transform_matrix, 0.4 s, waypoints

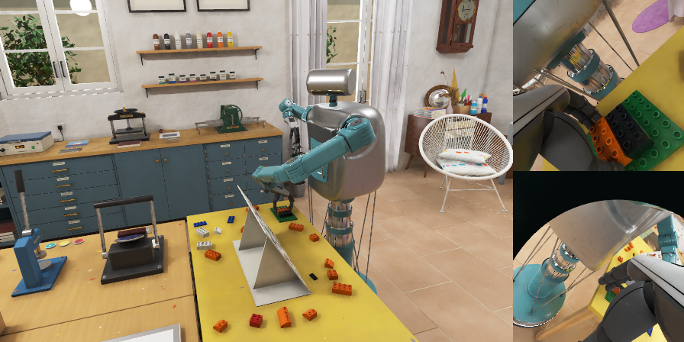R 102 -398 291, 1 0 -100, 0 100 0, 96, tips 15 -12 123, 21 106 124, 4 106 125. L 312 -23 31, 0 1 -100, 100 0 0, 59, tips 15 -10 124, 21 -84 125, 4 -84 125. Base. Camera 795 1385 756, -23 -92 -33, -96 26 -5
right matrix: -1.000 -0.001 0.006 0.102 -0.001 1.000 0.000 -0.398 -0.006 0.000 -1.000 0.291; gripper: 0.096; thumb: 0.015 -0.012 0.123; index: 0.021 0.106 0.124; middle: 0.004 0.106 0.125
left matrix: 0.004 1.000 0.001 0.312 1.000 -0.004 0.014 -0.023 0.014 0.001 -1.000 0.031; gripper: 0.059; thumb: 0.015 -0.010 0.124; index: 0.021 -0.084 0.125; middle: 0.004 -0.084 0.125
base: 0.000 0.000 0.000

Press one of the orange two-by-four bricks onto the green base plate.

left matrix: 0.005 1.000 0.001 0.313 1.000 -0.005 0.015 -0.023 0.015 0.001 -1.000 0.017; gripper: 0.043; thumb: 0.016 -0.041 0.119; index: 0.021 -0.064 0.123; middle: 0.004 -0.075 0.124
